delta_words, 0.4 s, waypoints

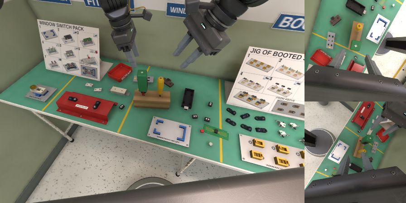R 86 239 340, -45 88 12, -43 -33 84, 35. L -67 314 446, 22 98 -1, -7 0 -100, 62. Base. Head -6 53. Camera 607, 0 80 60, 100 0 0

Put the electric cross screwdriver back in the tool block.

done
